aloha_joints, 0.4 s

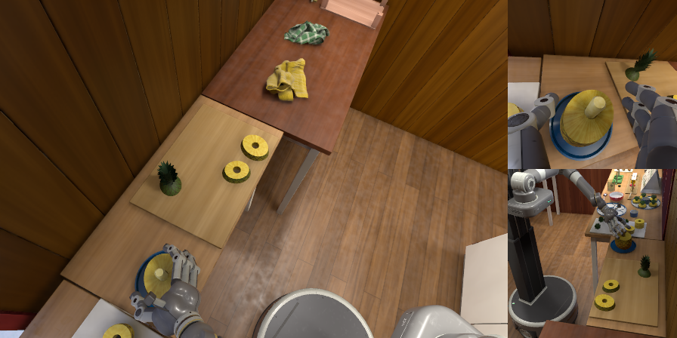R joints -93 90 -66 115 136 23 20, 648 236 136, 80 -13 -58, 0 -98 22, 114, tips 0 -73 176, 30 66 179, 0 65 179, -30 81 178. Torso joints 937. Camera 458 226 952, 23 -43 -87, -76 -64 12
[-1.616, 1.572, -1.155, 2.013, 2.375, 0.396, 0.353, 0.75, 0.000, -0.073, 0.176, 0.030, 0.066, 0.179, 0.000, 0.065, 0.179, -0.030, 0.081, 0.178, 0.937]

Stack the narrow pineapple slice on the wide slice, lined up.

[-1.591, 1.505, -1.261, 2.127, 2.316, 0.575, 0.179, 0.78, 0.000, -0.073, 0.176, 0.030, 0.070, 0.178, 0.000, 0.070, 0.178, -0.030, 0.071, 0.178, 0.938]
